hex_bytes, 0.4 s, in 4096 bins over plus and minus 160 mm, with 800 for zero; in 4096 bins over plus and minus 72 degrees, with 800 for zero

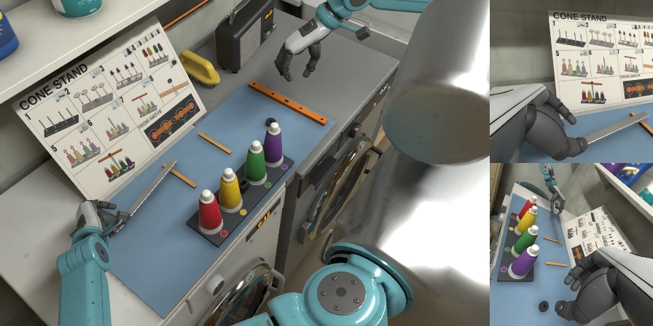R 125 643 765, -1 100 -1, -98 -1 -21, 28, tips 15 25 124, 21 68 125, 4 68 125. L -287 783 464, 36 74 57, 83 2 -56, 15, tips 15 -26 124, 15 -67 125, 6 -43 74. Base. Camera 859, 0 79 61, 100 0 0

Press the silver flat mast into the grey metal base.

637609821809808789B478008008008008008008008008007957BB8BA8198357B6D7B800800800800800800800800800800800800
